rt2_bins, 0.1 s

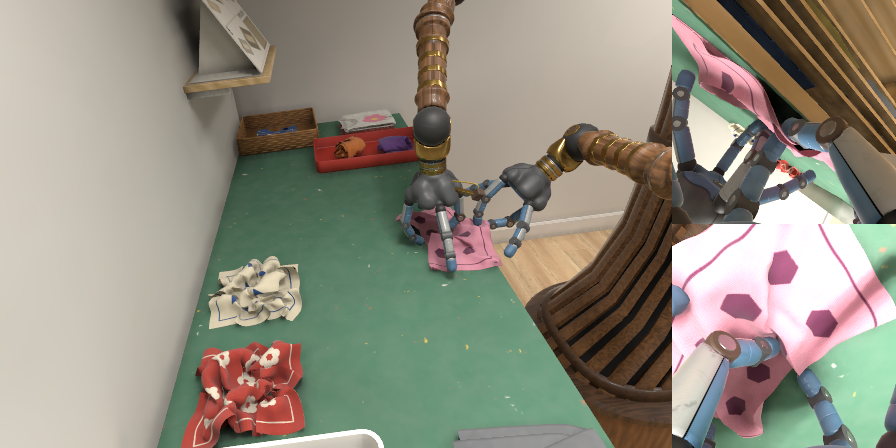R 626 65 19, -3 0 -100, 100 1 -3, 36, tips 0 -20 179, 141 0 161, 0 35 179, -138 0 162. L 508 55 35, 77 1 -64, -64 -1 -77, 0, tips 0 11 179, 140 0 161, 0 -8 176, -140 0 160. Base. Camera 865 964 644, 0 -85 -52, -99 7 -10

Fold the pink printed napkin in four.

0 128 128 128 128 128 128 216 128 128 128 128 128 128 128 128 128 128 128 128 128 128 128 128 128 128 255 128 128 128 128 128 128 128 128 128 128 128 128 128 128 128
